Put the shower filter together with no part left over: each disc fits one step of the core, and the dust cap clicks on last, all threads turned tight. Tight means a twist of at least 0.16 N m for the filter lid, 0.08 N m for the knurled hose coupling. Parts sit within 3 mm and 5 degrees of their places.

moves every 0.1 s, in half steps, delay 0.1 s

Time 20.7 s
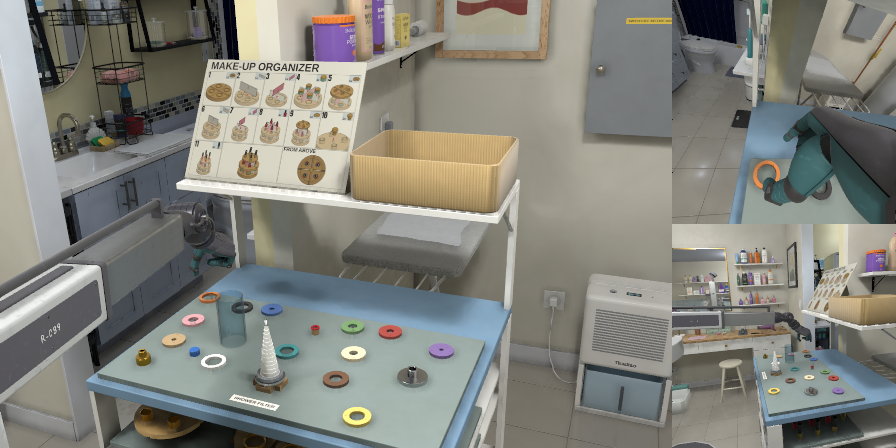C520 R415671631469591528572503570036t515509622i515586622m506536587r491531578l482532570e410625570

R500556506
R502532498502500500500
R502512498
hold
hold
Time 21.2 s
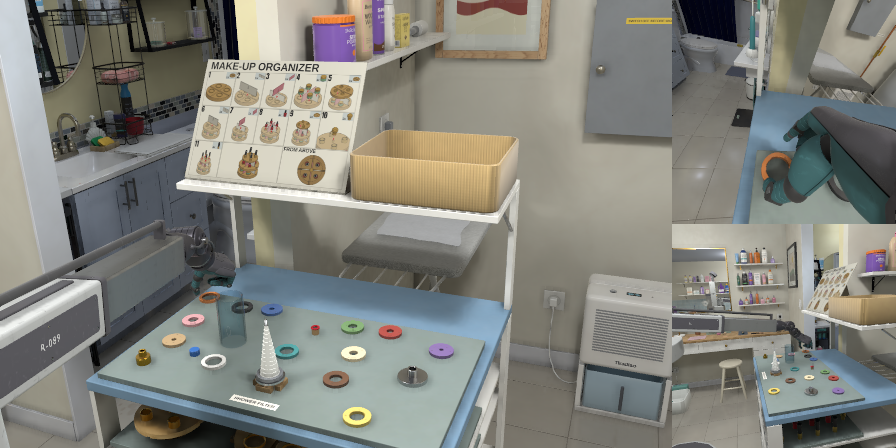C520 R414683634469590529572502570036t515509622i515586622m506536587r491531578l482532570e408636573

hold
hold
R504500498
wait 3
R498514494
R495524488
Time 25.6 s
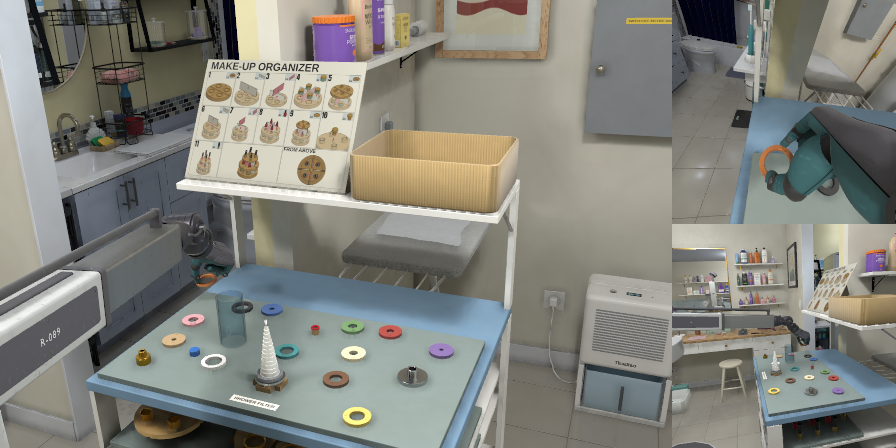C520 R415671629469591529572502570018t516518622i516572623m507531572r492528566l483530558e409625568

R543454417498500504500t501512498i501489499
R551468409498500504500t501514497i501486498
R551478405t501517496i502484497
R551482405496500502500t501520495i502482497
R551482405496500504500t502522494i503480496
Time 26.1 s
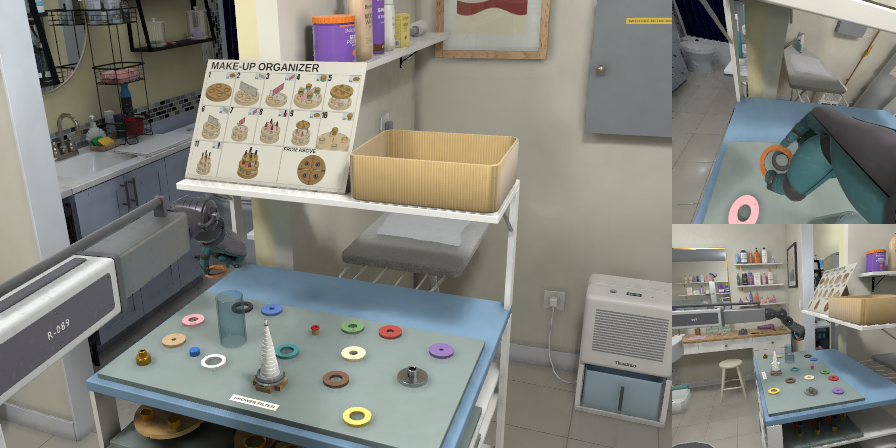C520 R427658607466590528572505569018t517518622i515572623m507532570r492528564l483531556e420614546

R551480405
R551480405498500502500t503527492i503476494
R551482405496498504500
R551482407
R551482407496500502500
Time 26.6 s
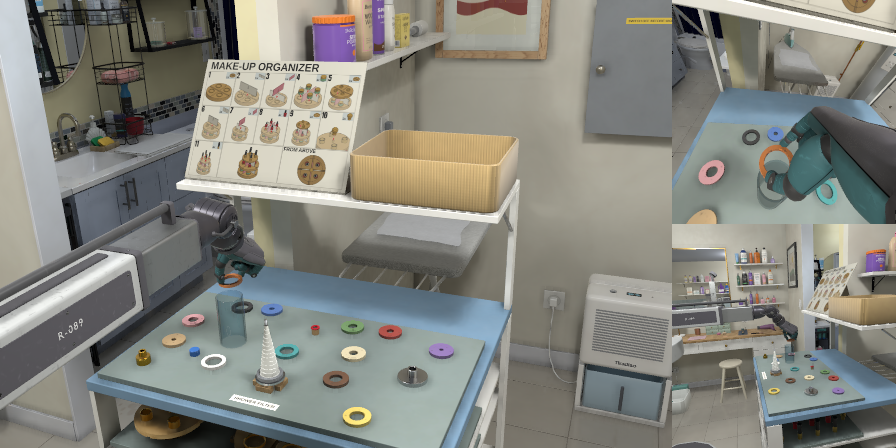C520 R440652581464589526571508569018t516518622i517571623m507532570r492528564l483531556e431608522

R551482407496500502500
R551482407498500504500
R551480405498500504500
R551480405496500502500
R547488411496500502500
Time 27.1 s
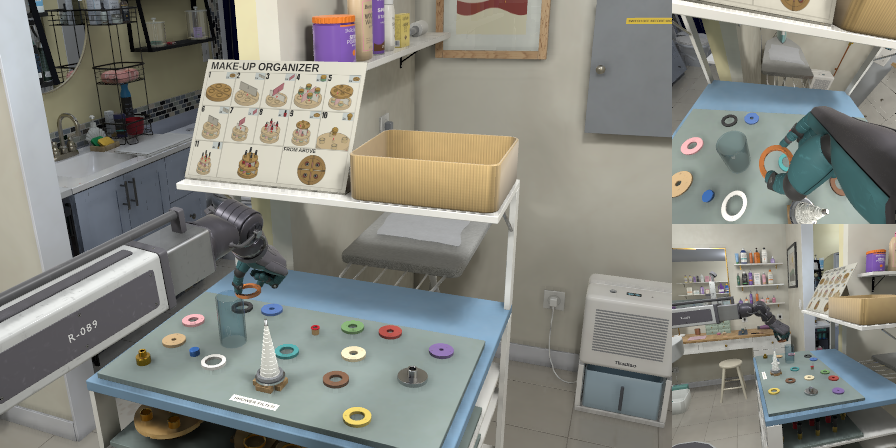C520 R453646555461589525571511569018t516518622i517571623m507532570r492528564l483531556e442603500

R544502423
R533524446498500502500
R517550475
R506566496
R500568502t504528491
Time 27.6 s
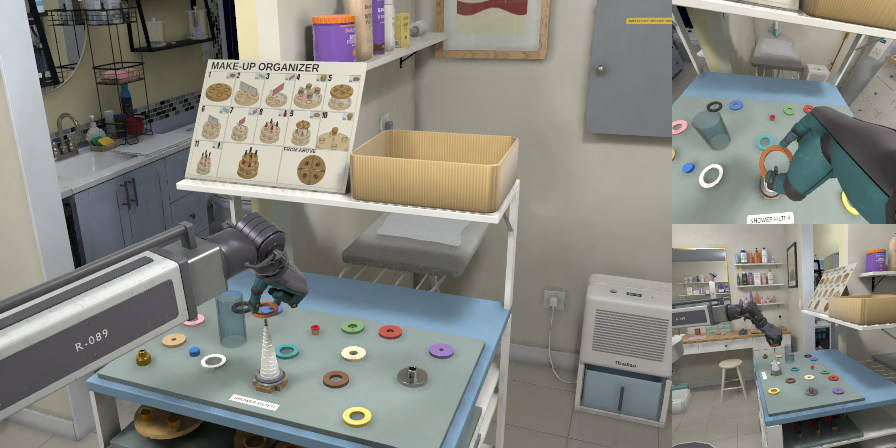C520 R463649538460588524571514569018t516518622i517571623m507532570r492528564l483531556e449605485

R500564502
R500556502
R502542502t504525493i501480496
Rt503518495i500487498m500500499
Rt503514497i500491499
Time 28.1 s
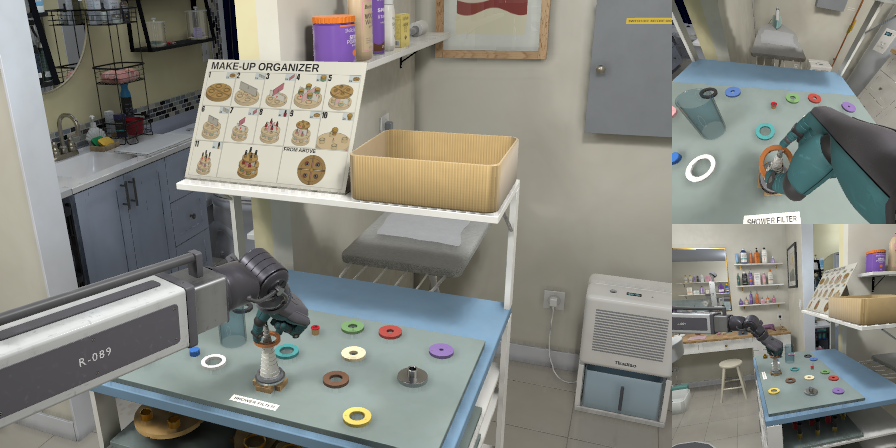C520 R463664538460589524571514569018t517518622i516571623m507532570r492528564l483531556e449617485

R500502500t502513497
Rt501513497i501489499
Rt500512497
hold
R500504502
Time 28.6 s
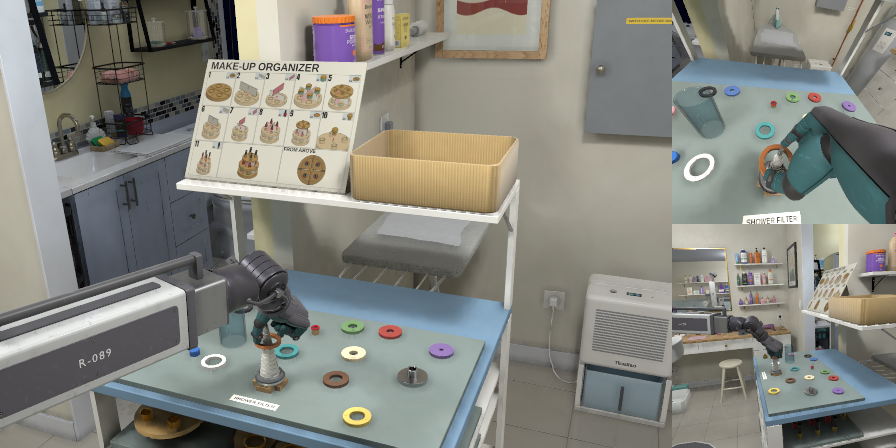C520 R463664538460589524571514569018t519519622i515573623m507532569r492528564l483531556e449617485

hold
hold
R502504502
Rt499512497i501487498m500500501
R502508500
R502524498
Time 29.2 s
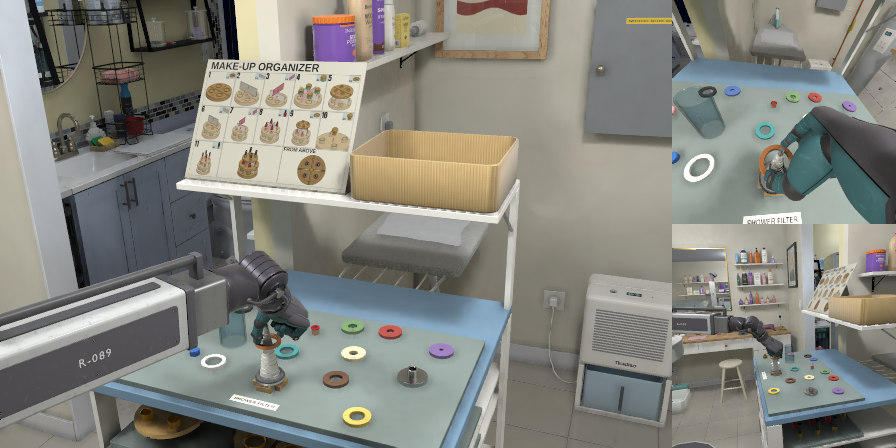C520 R463665538460589524571514569018t517519622i515572623m507532569r492528564l483531556e449617486

R502544496
R502554498
R500554500i502489499
R500544502
R502532500
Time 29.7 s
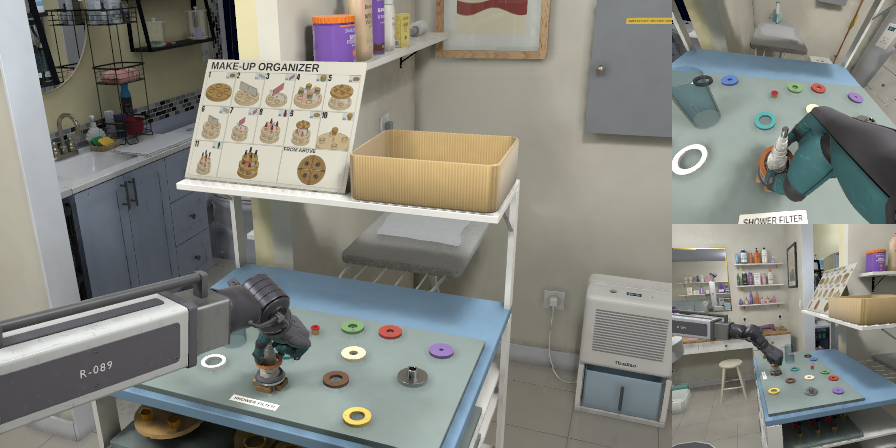C520 R462676537460589524571514569018t516518622i515572623m507532570r492528564l483531556e449626485

R502526500
R502522500
R500514502
hold
Rt500516497i501486498
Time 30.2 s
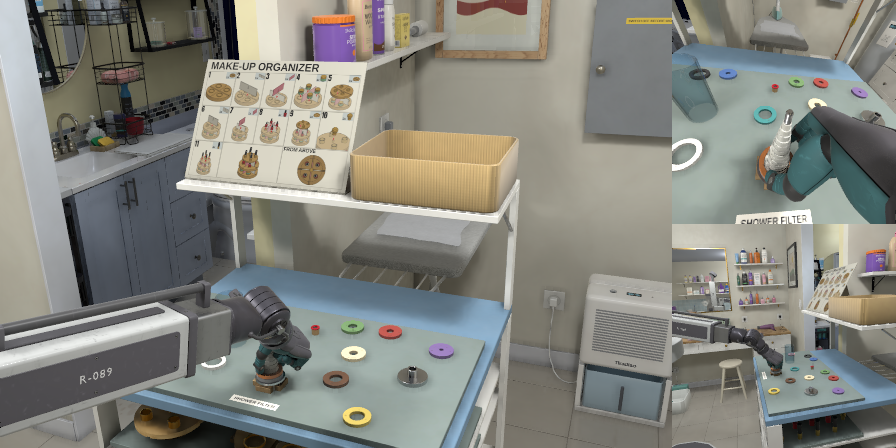C520 R463680537460589524571514569018t516518622i516572623m507532570r492528564l483531556e449630485

Rt501518496i502484497
Rt500515497i501487498
Rt500505499i500496500r500500499
Rt500499500i500501500r500500501
Ri500501500r499500500
Rt500499500i500501500r500500499
Rt500498500i500501500r500500499
Rt500496500i500503500
Rt499492500i500507500m500500504r500500503l500499504
Rt499488500i500510500m500501507l499500505
Rt498489500i500510499m500500509r499502507l499501510
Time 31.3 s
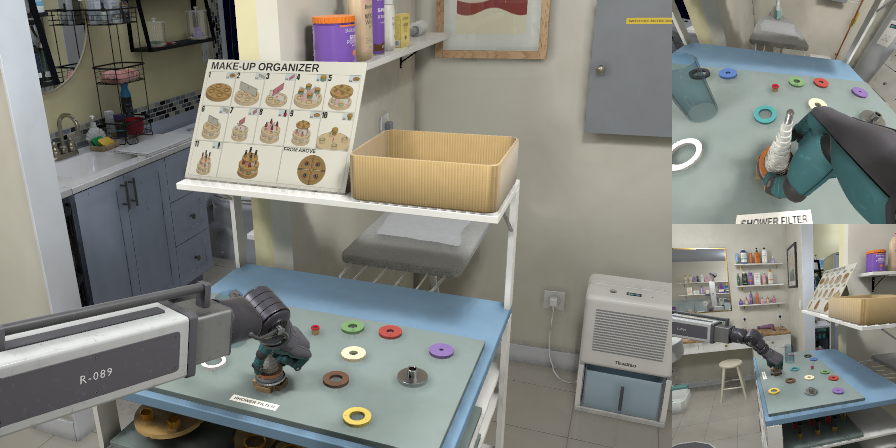C520 R462681537460589524571514569025t517514622i515577623m507532571r492528565l483531557e449630485

R502498500t499496500i500506499m499502510r499501506l500501508
R502476500t500501500m499503509l500501504
R502448500500498500500t500504500m499503507r500501503l500501502
R500422502m500502504r500501503l500501502
R496406504r500501503
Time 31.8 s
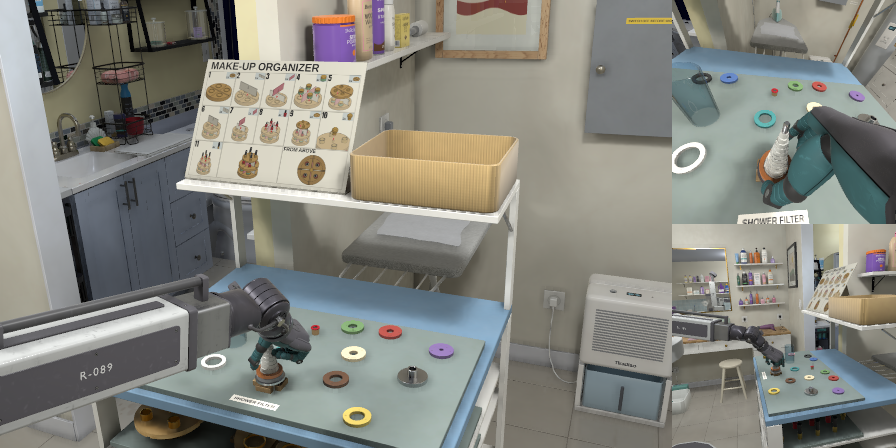C520 R463675537460589523571514569039t515507622i515586622m506535585r492530574l482532566e449626485

R483404511502498498500r500501503l501500504
R465416522504496496500t500501500
R440454538504494494500l500500502
R421494551504494494500
R415526555506494496500
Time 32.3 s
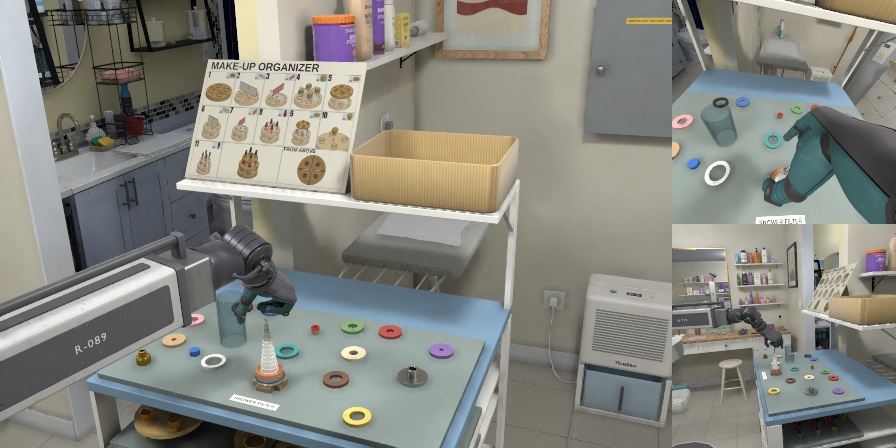C520 R455653542463590524569510571037t515509622i515587622m506536587r492531578l482532570e442608488

R419546551506494496500
R427564546504496496500
R436576540504496496500
R454588531504496496500
R469594520504496498500
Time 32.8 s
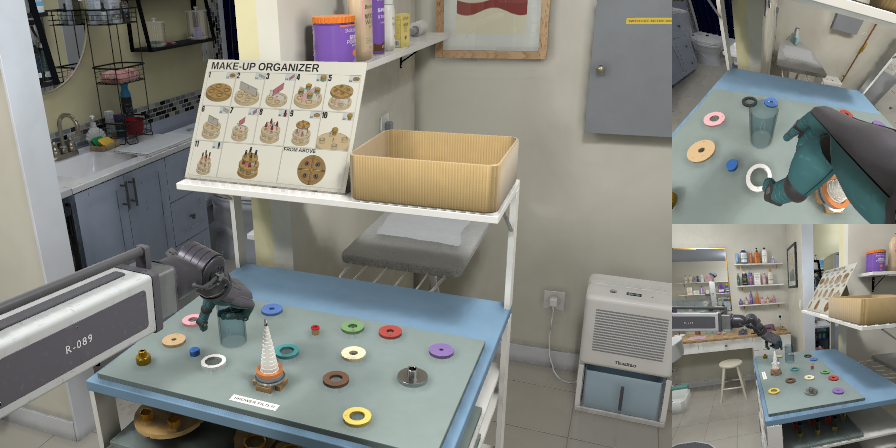C520 R434665555466591525566504575037t515509622i515587622m506536587r492531578l482532570e424619496

R485580511
R496560504
R502534500
hold
hold
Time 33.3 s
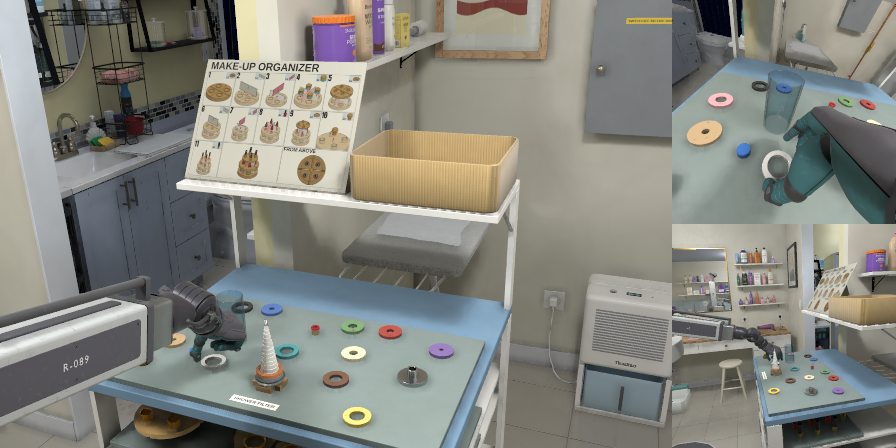C520 R429683557466590526565502576037t515509622i515587622m506536587r492531578l482532570e421634498

hold
hold
R502514498
R502526496
R502530498
R502526500
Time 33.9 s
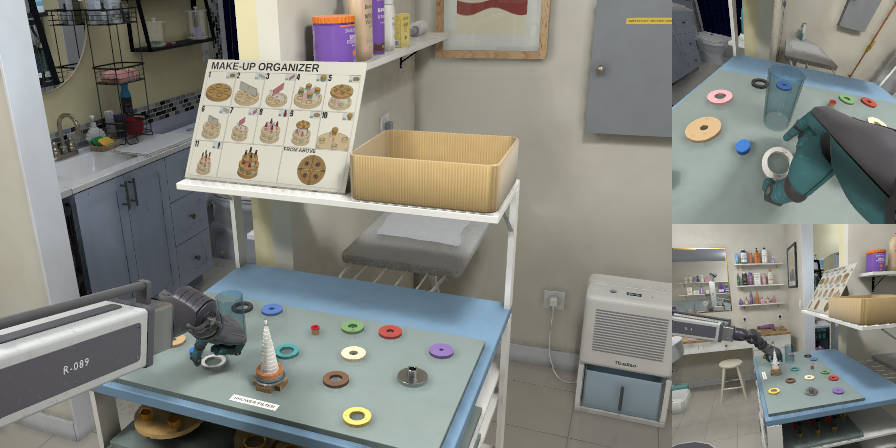C520 R429685557466590526565502576037t515509622i515587622m506536587r492531578l482532570e421636498

R502518500
hold
hold
Rt498500501i499499501
Ri499491501
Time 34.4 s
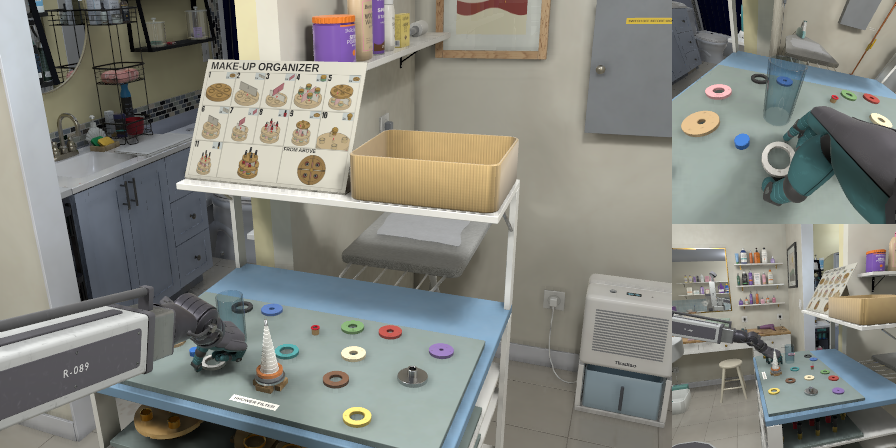C520 R429688556466590526565502576037t516509622i516587622m506536587r492531578l482532570e421638498

Rt498503500i499489500
Ri500494500
Ri500495500
Rt499504500i500492500
Rt499505500
hold
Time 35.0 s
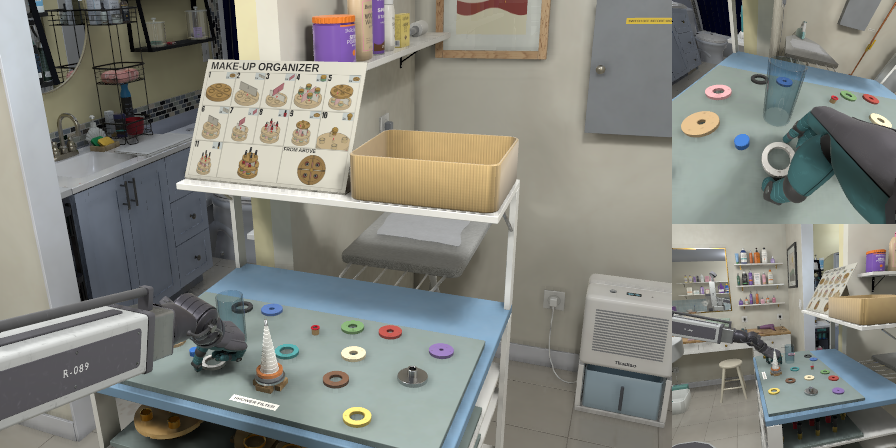C520 R429688556466590527565502576034t516509622i515582623m506536587r492531578l482532570e421638498

Ri500492500
hold
Rt499505500
Rt499506500
hold
hold
Rt498506500i500499500
hold
hold
Rt499506499i500498500
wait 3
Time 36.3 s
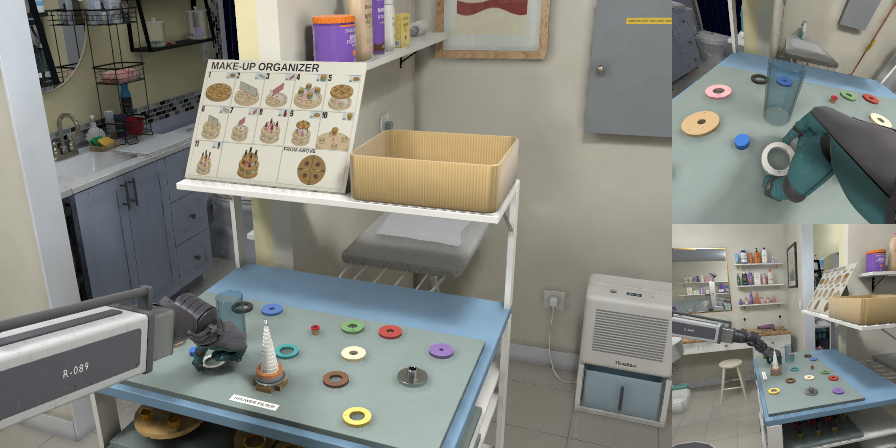C520 R429688556466590527565502576029t517513622i515580623m506536587r492531578l482532570e421638498

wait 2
Ri500494500
Rt499512498i501485499m500499497r500499497l501500498
Rt500522496i502475497m500498496r500499496l502499496
Rt501523495i503473496m500498496r500499496
Ri503472495m500498496r500499496l502499496
R498506500t501521495m500498496r500499496l501499496
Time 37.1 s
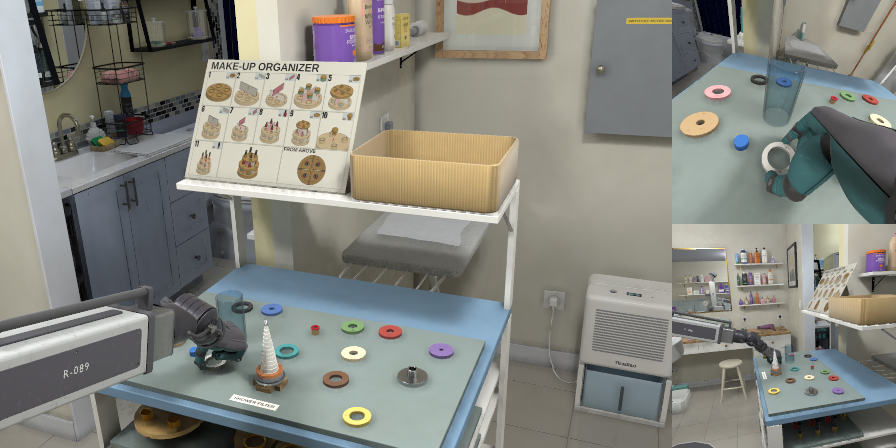C520 R429688557467590527565501576023t516518621i515578623m506534583r492530575l483531567e421638498

R498502500i502473495m500499496r500499496l501499496
R500498502m500499496r500499496l501500496
R500496500t500521495i503474495m500499496r500499496l501500497
R500490500t500523493i503477495m500499496r500499496l501500497
R502482500t502524493m500499496r500499496l500500498
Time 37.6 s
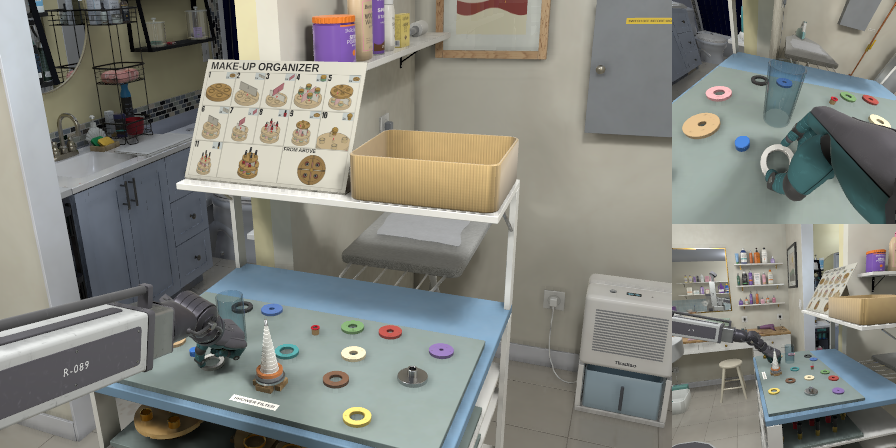C520 R429687557466590526565502576018t516519622i516572623m507532577r492529570l484530561e421637498

R504464500t503518495i501487498m500500496r500499496
R506442498t503511498i499494500r500500496l500501499
R518422491498502502500t503512497m500501498l500501499
R533410484498504504500t502510498i500492499m500501498
R551414473496504504500t502512497i502487498r500501498
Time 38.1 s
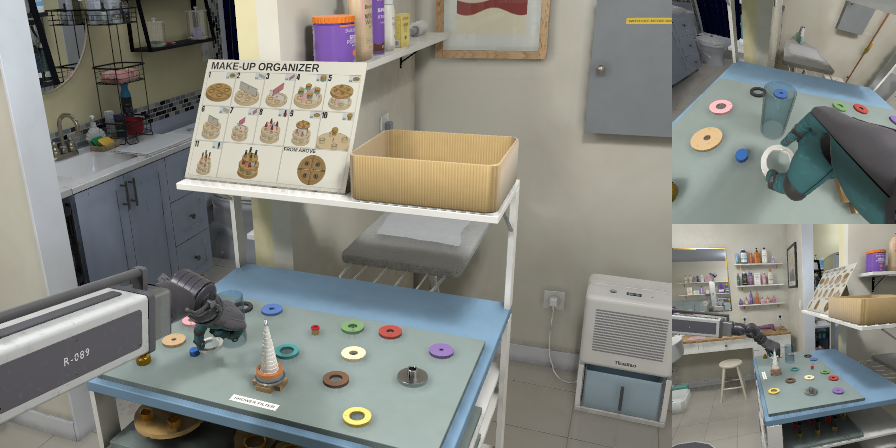C520 R431673556466590526566503575018t516520622i515574623m507532572r492528565l483531557e422626497

R566426464496504506500t502514497i502485498
R576438460496506506500t502517495i502483497r499501498
R584446455494506506500t502520494i502481496
R585452453494506508500t502523493i502479495
R584460455496506508500t502525492i502479495
